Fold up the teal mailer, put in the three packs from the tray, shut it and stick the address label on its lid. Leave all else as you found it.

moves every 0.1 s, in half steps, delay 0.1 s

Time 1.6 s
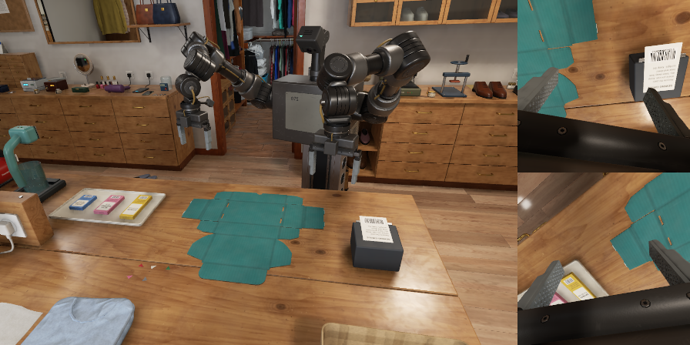C528 R437610518500600500586500449110e436533581 L547608448500600500586500449110e599533483

hold
R500494500 L500494500
R500482500e500482500 L500482500e500482500
R500464500e500464500 L500464500e500464500
R502448502e500452500 L500448502e500452500
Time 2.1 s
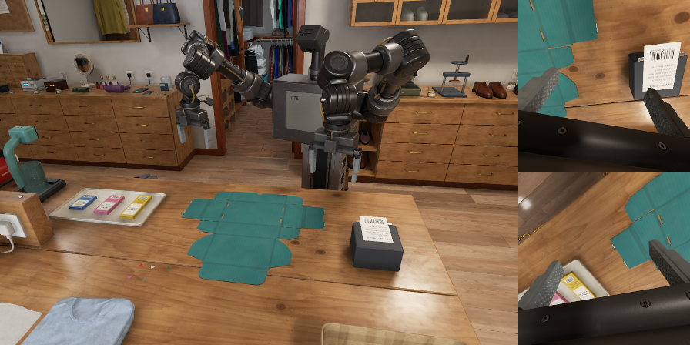C528 R436607518500600500586500449110e437530581 L547605448500600500586500449110e599529484

R502444502e502450500 L502444502e498450502
R500448500e502450500 L500448502e498450502
R500452500e502452500 L500452500e500452502
R500456500e500456500 L500456500e500456500
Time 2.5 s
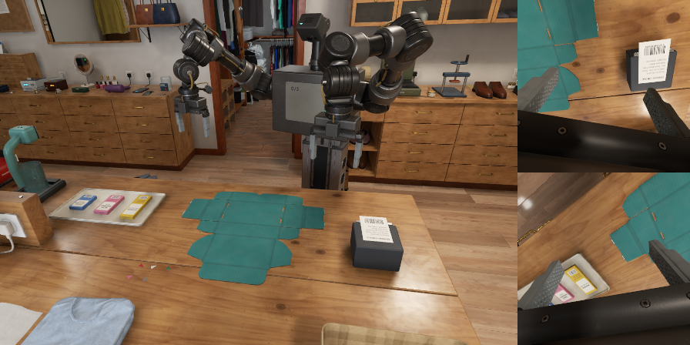C528 R437596518500600500586500449110e437520581 L547594448500600500586500449110e599519484

R500464500e498460500 L500464500e502460496
R500480500e494472498 L500480500e502472494
hold
R500500500
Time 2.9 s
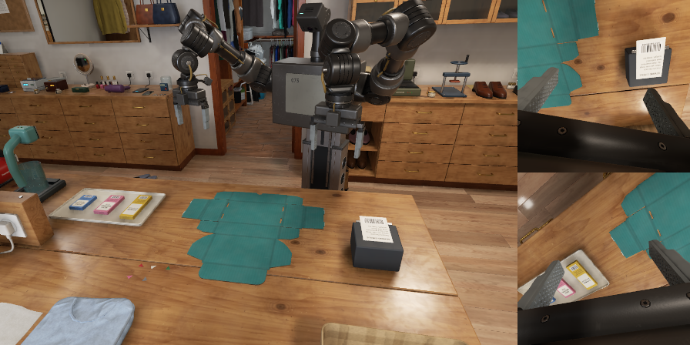C528 R437591519500600500586500449110e436514581 L547589448500600500586500449110e599514483

hold
hold
hold
B500500501
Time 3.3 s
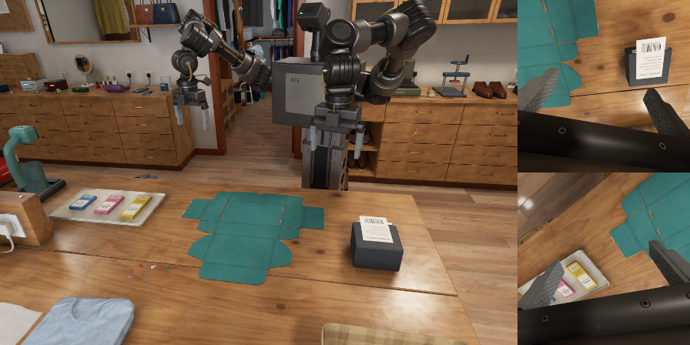C528 R437591518500600500586500449110e436514581 L547589448500600500586500449110e599513483

B500500505
B500500512
B500500520
B500500527
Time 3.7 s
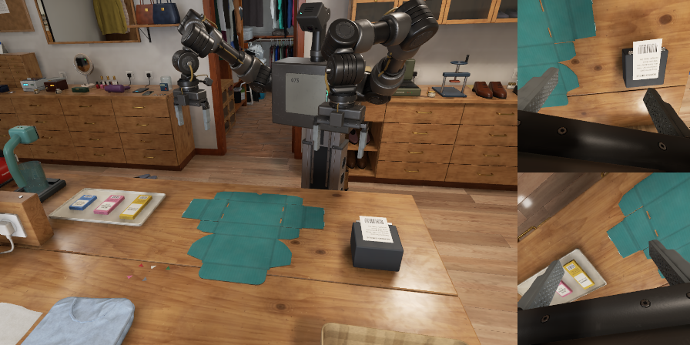C528 R439591515500600500588500452110e437514577 L552589447500600500588500452110e603513484

R504498498 L504500500 B500500533
L504500500 B500500540
B500500547
R502500498 B500500552
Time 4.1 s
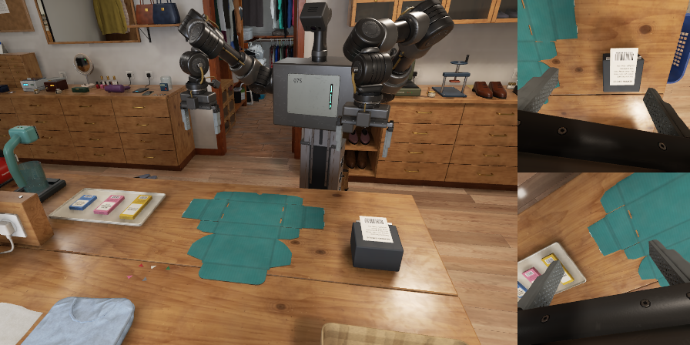C528 R451591501500600500593500463110e441514562 L571589447500600500593500463110e617513490

L504498500 B500500557
B500500563
B500500568
B500500571
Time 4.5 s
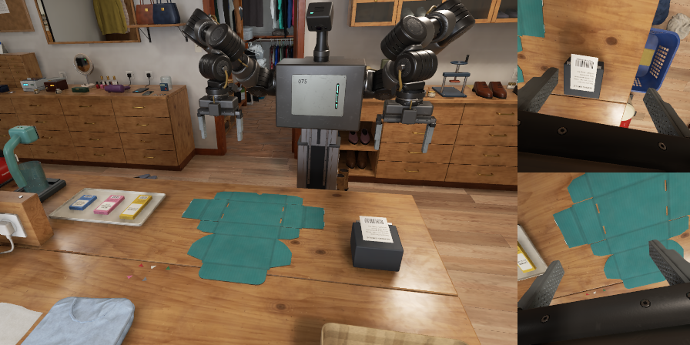C528 R472591481500600500598500481110e452514540 L600589451500600500598500481110e638513502

B500500574
B500500577
L500500502 B500500582
B500500583
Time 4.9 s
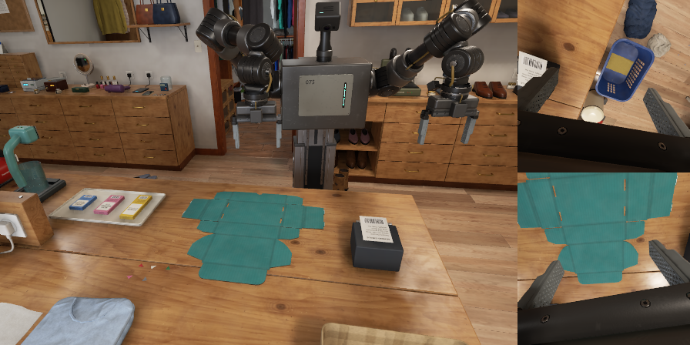C528 R503591463500600500600500504110e470514516 L635589464500600500600500504110e660513522

R504498502 B500500584
B500500585
B500500586
B500500584
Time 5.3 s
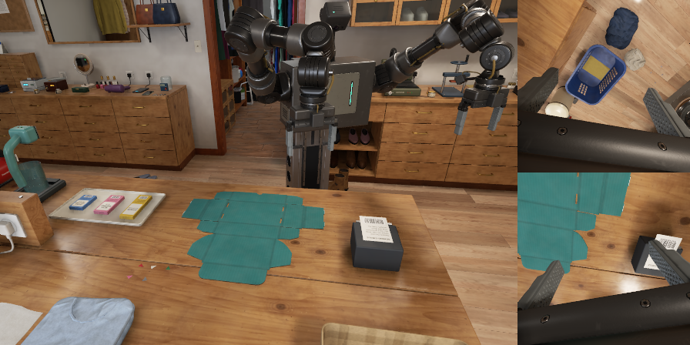C528 R541591453500600500596500529110e495514495 L668589486500600500596500529110e678513549

B500500583
B500500583
B500500581
B500500578
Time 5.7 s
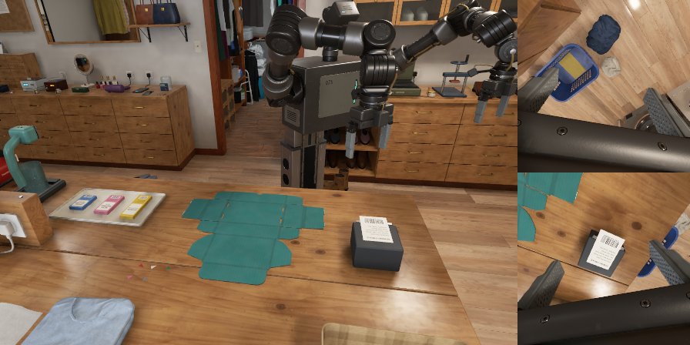C528 R579591452500600500586500551110e524514482 L694589515500600500586500551110e688513578

B500500573
R498500500 B500500569
B500500564
B500500559
